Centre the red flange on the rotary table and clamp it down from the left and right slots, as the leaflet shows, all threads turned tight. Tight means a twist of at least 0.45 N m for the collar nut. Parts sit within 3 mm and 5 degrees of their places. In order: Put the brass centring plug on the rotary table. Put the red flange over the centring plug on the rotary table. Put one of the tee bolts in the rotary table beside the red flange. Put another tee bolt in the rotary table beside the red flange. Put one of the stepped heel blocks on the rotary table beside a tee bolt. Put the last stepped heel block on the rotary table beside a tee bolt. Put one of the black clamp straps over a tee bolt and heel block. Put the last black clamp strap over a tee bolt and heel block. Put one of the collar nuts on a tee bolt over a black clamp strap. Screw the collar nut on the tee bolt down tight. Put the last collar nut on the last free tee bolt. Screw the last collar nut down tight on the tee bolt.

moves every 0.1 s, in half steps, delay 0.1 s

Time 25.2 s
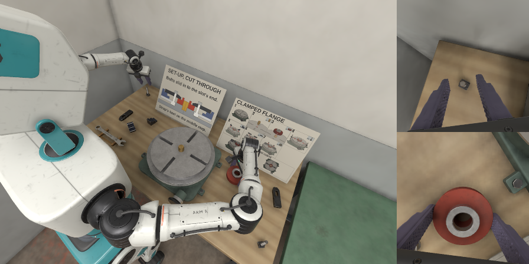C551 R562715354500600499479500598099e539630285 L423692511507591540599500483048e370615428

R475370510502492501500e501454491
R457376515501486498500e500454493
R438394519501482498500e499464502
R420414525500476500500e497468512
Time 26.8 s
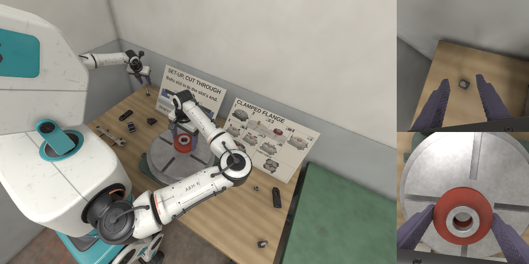C551 R493676375501600500418500557099e531613310 L422692511507591540599500483048e370615428

R496500500e499500502
Re500498500
R500490500503500499500
hold
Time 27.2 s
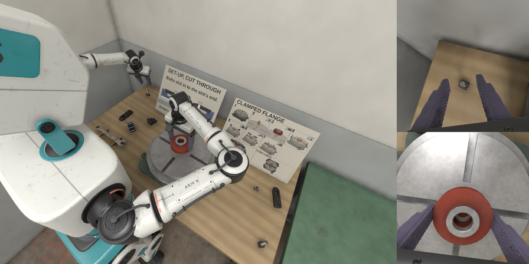C551 R490679375500600500416500554099e530614312 L423692511507591540599500483048e370615428

R501492498500500500500
R498494499
R498502499
R498512499
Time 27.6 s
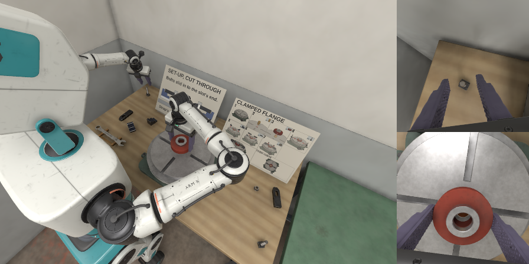C551 R490679376500600501416500554099e530614312 L423692511507591540599500483048e370615428

R501518498
R500518500e501504498
R500516500e500504500
R498514499e500506500
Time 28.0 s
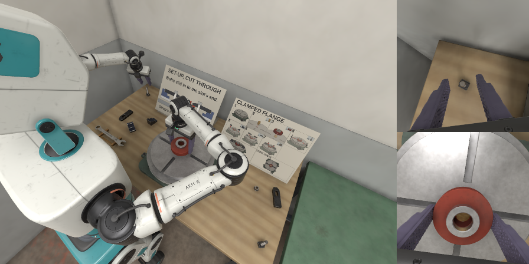C551 R490685375500600501416500554099e531616312 L423692511507591540599500483048e370615428

R498508499e499504502
R498502499e500500500
R500496500
hold
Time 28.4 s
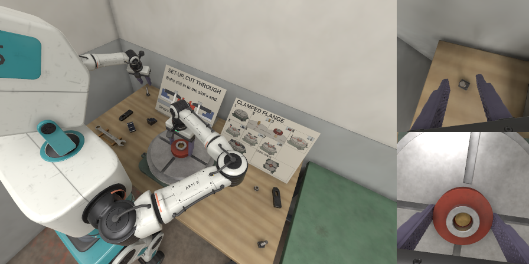C551 R490688375500600501416500554099e531618312 L423692511507591540599500483048e370615428

hold
hold
R500500500500500500523 L499522502
L497544505
